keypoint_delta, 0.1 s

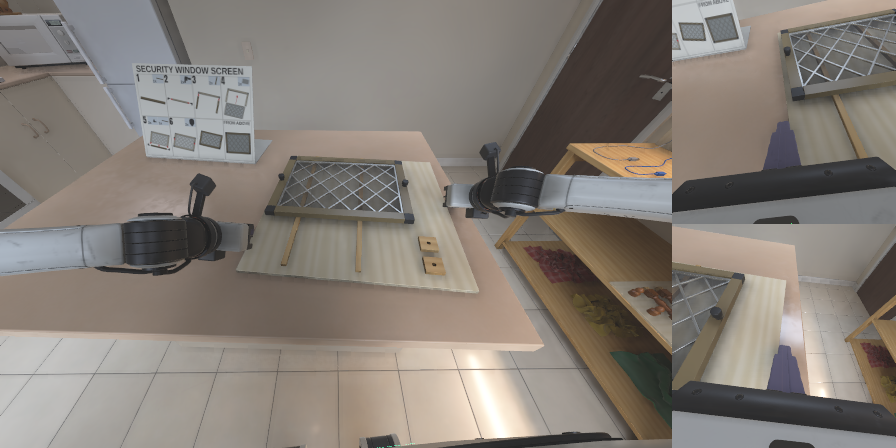R 319 397 480, 10 69 71, 99 -2 -12, 0. L -214 396 373, 5 69 72, 100 2 -9, 0. Base. Head -5 45. Camera 1315, 0 71 71, 100 0 0

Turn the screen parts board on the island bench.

R511498496490501501499501501 L488499502510500496501501498 E501500
